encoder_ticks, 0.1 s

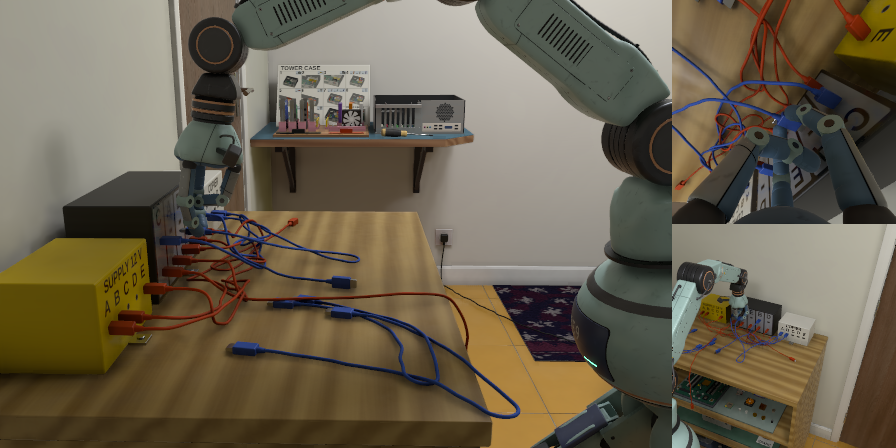R joints -3 34 69 3 58 0, 620 44 914, 14 6 -99, 99 1 14, 22, tips 0 28 102, 14 2 148, -14 2 148. Torso joints 185. Base. Camera 405 944 1160, 2 -96 -26, -100 -2 -1
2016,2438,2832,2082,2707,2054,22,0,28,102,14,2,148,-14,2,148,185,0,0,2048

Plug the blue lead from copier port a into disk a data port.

2013,2444,2820,2072,2712,2066,7,0,28,102,-1,0,141,0,1,142,185,0,0,2048
